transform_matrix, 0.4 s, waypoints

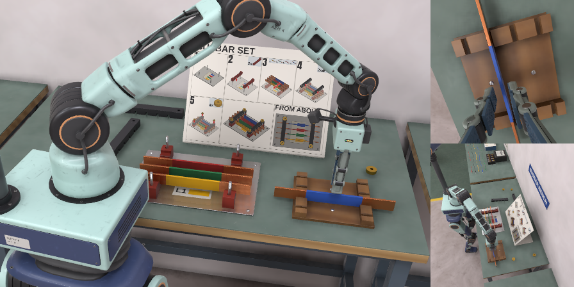R 350 -501 82, 0 0 -100, 99 10 0, 22. Base. Camera -726 -442 860, 81 19 -55, 25 -97 3
matrix: -0.101 0.995 0.002 0.350 0.995 0.101 -0.002 -0.501 -0.002 0.002 -1.000 0.082; gripper: 0.022
base: 0.000 0.000 0.000

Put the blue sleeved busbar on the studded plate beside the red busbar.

matrix: -0.101 0.995 0.002 0.349 0.995 0.101 -0.003 -0.499 -0.003 0.002 -1.000 0.045
